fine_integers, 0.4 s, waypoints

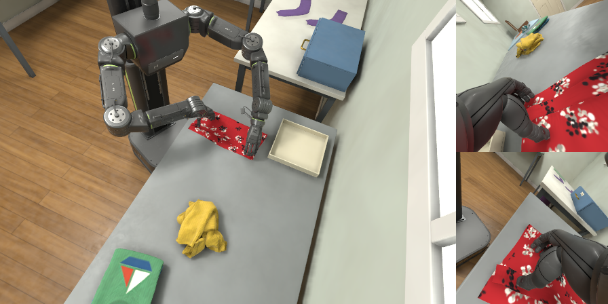R 404 -7 815, 1 -8 -100, -24 97 -8, 58, tips 12 6 105, 17 78 105, 3 77 105, -11 73 103, -23 76 92. L 652 51 817, 7 -10 -99, -55 83 -12, 61, tips 13 0 104, 18 -73 105, 3 -73 105, -10 -73 102, -23 -73 92. Base. Camera 1001 -535 1797, -33 43 -84, 68 73 10
40447,-728,81531,-3771,31117,-1204,5840,1207,627,10455,1740,7793,10504,341,7661,10469,-1092,7332,10259,-2349,7554,9154,65154,5090,81663,-9015,29687,-1751,6074,1283,22,10408,1774,-7309,10512,312,-7316,10550,-1037,-7343,10236,-2309,-7339,9218,0,0,0

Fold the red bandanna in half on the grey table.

40647,-1253,81467,-3779,31106,-965,6978,1269,-124,10458,1743,7932,10508,344,8395,10468,-1094,7988,10261,-2342,7986,9045,65451,4599,81538,-9036,29744,-1416,7175,1283,564,10313,1777,-7960,10516,309,-7932,10451,-1040,-7990,10240,-2302,-7987,9005,-13,7,1
